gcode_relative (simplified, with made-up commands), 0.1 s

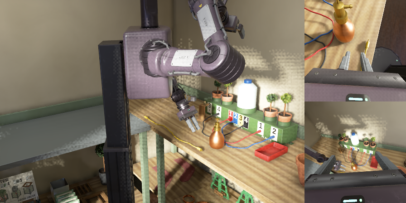R 364 -25 622, 43 75 -50, 83 -55 -11, 110. L 282 260 87, 42 -45 -79, -73 -68 -1, 28. Base. Camera 49 -1255 758, 0 95 -32, 100 -1 -4

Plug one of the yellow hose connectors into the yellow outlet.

T2 G91 G1 X-3.2 Y-14.6 Z-9.1 A0.0 B0.0 C-3.5 S27.7
